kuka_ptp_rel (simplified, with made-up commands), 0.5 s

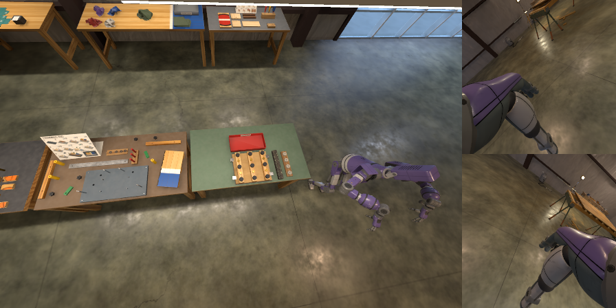R joints 137 72 -81 113 -103 88 -131, 504 -319 304, 0 0 -100, 99 -17 0, 96, tips 15 -12 123, 21 106 124, 4 106 125, -13 107 122. L joints 86 70 -41 118 72 -78 27, 502 273 204, 0 0 -100, -97 26 0, 96, tips 15 12 123, 21 -106 124, 4 -106 125, -13 -107 122. Torso joints 402. Base. Camera 320 -1686 1795, -38 11 -92, 12 99 7

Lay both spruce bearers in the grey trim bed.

R: PTP_REL {A1 -0.19, A2 -0.34, A3 -0.15, A4 -0.54, A5 -0.13, A6 -0.20, A7 -0.16}
L: PTP_REL {A1 0.10, A2 -0.47, A3 -0.18, A4 -0.56, A5 -0.20, A6 -0.11, A7 -0.25}
SET_base({forward 19.9, left 0.0, turn_left -0.21})
